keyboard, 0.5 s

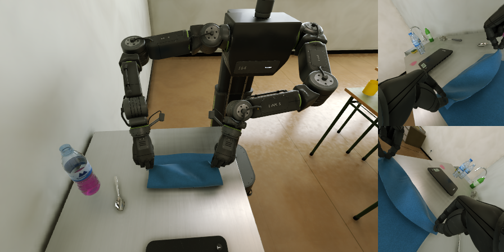R -123 537 378, 1 100 -3, 26 -3 -96, 0, tips 12 31 105, 14 41 105, 5 38 53, -9 36 47, -18 35 43. L 90 537 388, -26 96 1, 18 4 98, 0, tips 13 -33 104, 14 -45 105, 6 -37 53, -8 -36 47, -18 -35 43. Camera 1504, 1 68 73, 100 -1 0

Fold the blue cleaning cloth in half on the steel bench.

R> a1 f7 w17 q1 L> a1 f7 w17 e1 l2
